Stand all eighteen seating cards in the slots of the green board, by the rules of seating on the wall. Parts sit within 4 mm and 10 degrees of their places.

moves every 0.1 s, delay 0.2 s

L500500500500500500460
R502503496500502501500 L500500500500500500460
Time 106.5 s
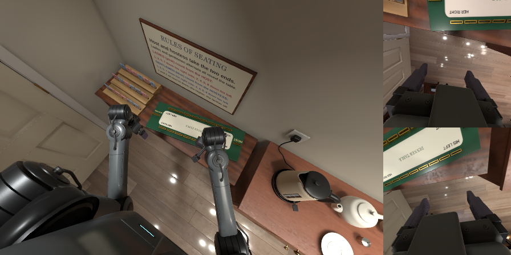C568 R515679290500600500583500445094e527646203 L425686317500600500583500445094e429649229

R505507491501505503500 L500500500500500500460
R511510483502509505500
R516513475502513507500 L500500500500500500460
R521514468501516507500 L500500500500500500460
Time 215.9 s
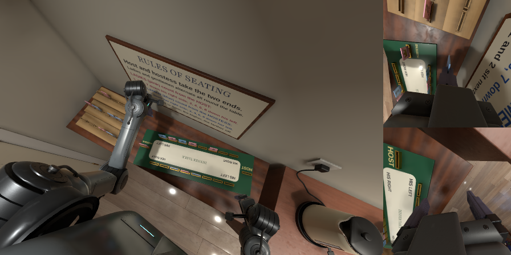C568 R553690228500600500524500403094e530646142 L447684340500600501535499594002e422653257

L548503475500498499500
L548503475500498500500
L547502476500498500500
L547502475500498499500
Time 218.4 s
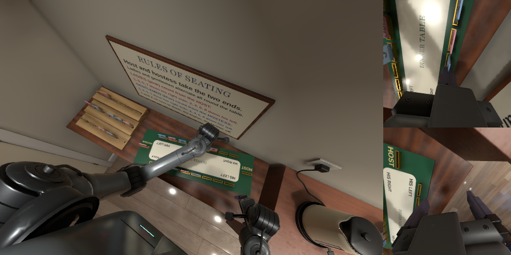C568 R553690228500600500523500403094e530646142 L516705304500600500526500597002e441653256

L500505500
L500506500
L500506500
L500505500
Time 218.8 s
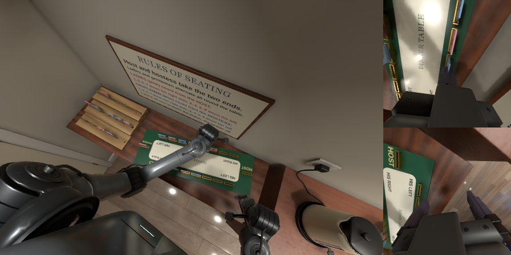C568 R553690228500600500524500403094e530646142 L516707304500600500526500597002e441653255

L500503500
L500502501500500500518
hold
hold
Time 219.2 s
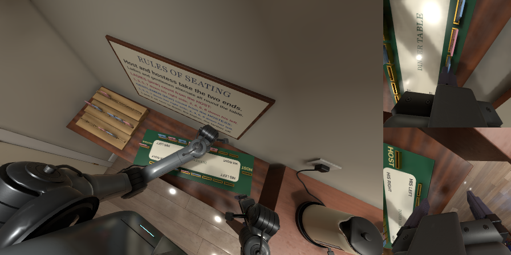C568 R553690228500600500524500403094e530646142 L516709304500600500526500597002e441653255

hold
L500500500
hold
hold
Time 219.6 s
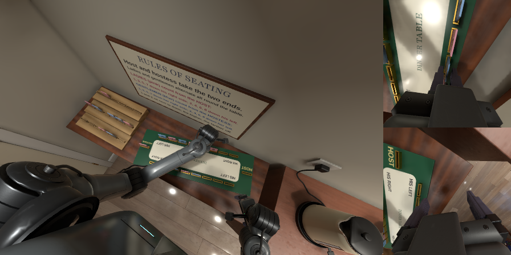C568 R553690228500600500523500403094e530646142 L516709304500600500526500597020e441653255

hold
L500491500
L499481500
L494472502
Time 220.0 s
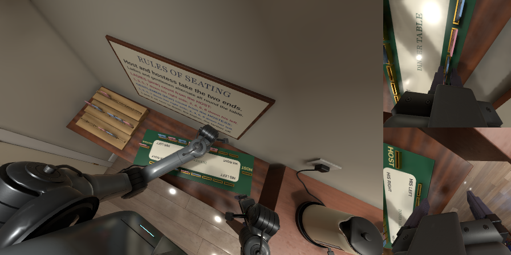C568 R553690228500600500524500403094e530646142 L516707303500600500526500597020e441653255

L487467505
L473472510500501500500
L459480515500502500500
L451487517500502500500e473502489
